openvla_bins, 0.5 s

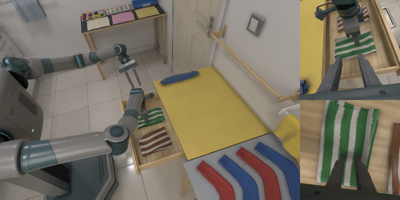R -30 125 1151, 17 61 78, 29 72 -63, 24. L -92 -98 1127, 41 90 16, -91 40 6, 39. Base. Camera 1641, -9 -63 -77

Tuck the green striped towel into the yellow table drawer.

128 131 131 128 128 128 47 128 128 128 128 128 128 78 128 128 128
